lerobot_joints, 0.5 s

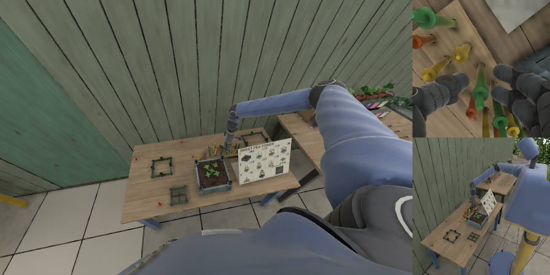R joints 79 44 -115 89 -58 -8 -4, 740 -352 134, 0 -1 -100, -76 65 -1, 28, tips 0 -26 177, 15 24 178, -15 24 178. Torso joints 902. Base. Camera 134 -26 1034, 63 -15 -76, -23 -97 0
{"j1.pos": 78.7, "j2.pos": 44.0, "j3.pos": -114.7, "j4.pos": 89.1, "j5.pos": -57.9, "j6.pos": -8.4, "j7.pos": -4.3, "grip.pos": 18, "thumb_x.pos": 0.0, "thumb_y.pos": -26.3, "thumb_z.pos": 176.7, "index_x.pos": 15.2, "index_y.pos": 24.0, "index_z.pos": 178.3, "middle_x.pos": -15.2, "middle_y.pos": 24.0, "middle_z.pos": 178.3, "t1.pos": 902.3, "forward.pos": 0.0, "left.pos": 0.0, "turn_left.pos": 0.0}

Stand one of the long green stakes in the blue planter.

{"j1.pos": 78.8, "j2.pos": 44.0, "j3.pos": -114.6, "j4.pos": 89.2, "j5.pos": -57.9, "j6.pos": -8.5, "j7.pos": -4.3, "grip.pos": 6, "thumb_x.pos": 0.0, "thumb_y.pos": -14.3, "thumb_z.pos": 176.7, "index_x.pos": 15.2, "index_y.pos": 24.4, "index_z.pos": 178.4, "middle_x.pos": -15.2, "middle_y.pos": 11.0, "middle_z.pos": 178.3, "t1.pos": 902.4, "forward.pos": 0.1, "left.pos": -0.1, "turn_left.pos": 0.0}
